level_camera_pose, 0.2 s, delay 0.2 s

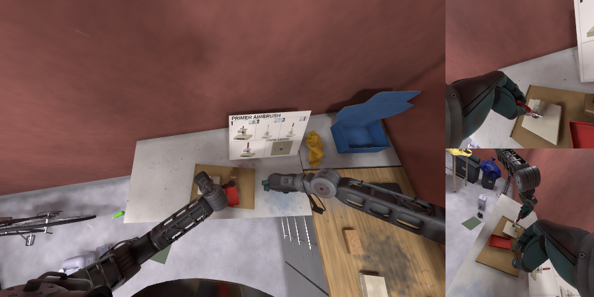R 208 699 92, -1 100 0, -98 -1 22, 21, tips 15 29 124, 23 65 125, 6 65 125, -10 40 66. L -77 805 137, 2 100 0, 66 -2 -75, 5, tips 15 -36 125, 24 -56 126, 5 -57 125, -10 -43 56. Base. Head 6 69. Camera 970, 0 93 36, 100 0 0
R552675273499600500402499522021t500500500i500500500m500500500r500500500 L481701284502600500566498425005t500500500i500500500m500500500r500500500 B500500500 E500500

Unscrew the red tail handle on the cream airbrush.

L481701284500600500577500437000t501486495i498509497m500505498
